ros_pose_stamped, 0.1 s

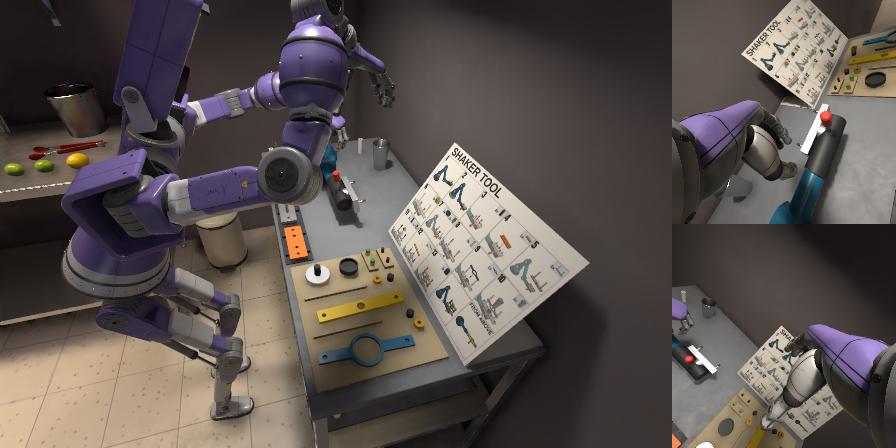R 539 -93 503, 0 0 -100, 97 26 0, 96, tips 15 -12 123, 21 106 124, 4 106 125, -13 107 122. L 554 234 234, 1 0 -100, -80 60 0, 29, tips 15 -23 125, 24 -66 125, 7 -67 125, -10 -40 66. Base. Camera 303 -792 796, 19 73 -65, 97 -25 -1
right_pose: {position: {x: 0.5393, y: -0.0929, z: 0.5034}, orientation: {x: -0.609, y: -0.793, z: -0.001, w: 0.000}}
right_gripper: {position: 0.0960}
right_thumb: {thumb_x: 0.0150, thumb_y: -0.0120, thumb_z: 0.1231}
right_index: {index_x: 0.0211, index_y: 0.1057, index_z: 0.1242}
right_middle: {middle_x: 0.0040, middle_y: 0.1062, middle_z: 0.1253}
right_ring: {ring_x: -0.0125, ring_y: 0.1067, ring_z: 0.1216}
left_pose: {position: {x: 0.5540, y: 0.2341, z: 0.2341}, orientation: {x: -0.447, y: 0.894, z: 0.000, w: 0.004}}
left_gripper: {position: 0.0287}
left_thumb: {thumb_x: 0.0155, thumb_y: -0.0229, thumb_z: 0.1246}
left_index: {index_x: 0.0238, index_y: -0.0665, index_z: 0.1254}
left_middle: {middle_x: 0.0066, middle_y: -0.0668, middle_z: 0.1255}
left_ring: {ring_x: -0.0100, ring_y: -0.0401, ring_z: 0.0664}
base: {forward: 0.0000, left: 0.0000, turn_left: 0.000}

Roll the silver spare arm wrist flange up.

right_pose: {position: {x: 0.5393, y: -0.0930, z: 0.5034}, orientation: {x: -0.609, y: -0.793, z: -0.001, w: 0.000}}
right_ring: {ring_x: -0.0126, ring_y: 0.1067, ring_z: 0.1216}
left_pose: {position: {x: 0.5567, y: 0.2106, z: 0.2537}, orientation: {x: -0.380, y: 0.925, z: -0.003, w: 0.000}}
left_gripper: {position: 0.0103}
left_thumb: {thumb_x: 0.0154, thumb_y: -0.0335, thumb_z: 0.1246}
left_index: {index_x: 0.0238, index_y: -0.0581, index_z: 0.1253}
left_middle: {middle_x: 0.0066, middle_y: -0.0584, middle_z: 0.1255}
left_ring: {ring_x: -0.0100, ring_y: -0.0401, ring_z: 0.0665}
base: {forward: -0.0001, left: 0.0000, turn_left: 0.000}
